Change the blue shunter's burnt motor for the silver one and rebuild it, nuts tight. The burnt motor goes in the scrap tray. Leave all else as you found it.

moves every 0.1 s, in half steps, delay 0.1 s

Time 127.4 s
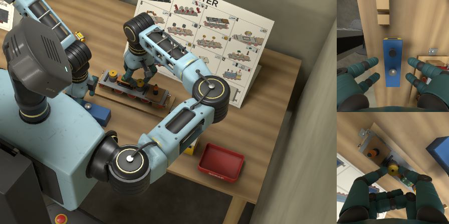C557 R492839498499600500417499445018t518483631i519517632m481481581r481512605e538776437 L451847479500600500535500594054t519535618i519465618m481465618r481535618e396749510

R484500481500350500500
R487500478500350500500
R492500476500350500500e509496493
R497500475502352501500
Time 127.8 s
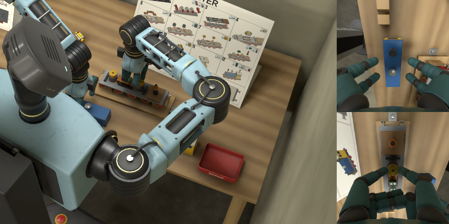C557 R490839495500600499486499401018t518483631i519517632m481481581r481512605e539777437 L451847479500600500535500594054t519535618i519465618m481465618r481535618e396749510

R502498477502362501500
R504500480500380500500
R503500486500418500500
R501500492500456500500
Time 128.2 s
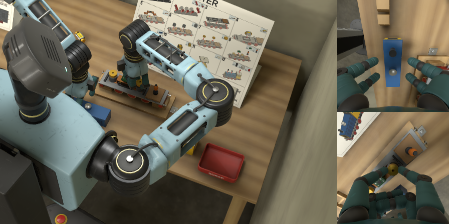C557 R490839492500600500552500414018t518483631i519518632m481481581r481512605e541777435 L451847478500600500535500594054t519535618i519465618m481465618r481535618e396750510

R500500496500482500500
hold
hold
hold
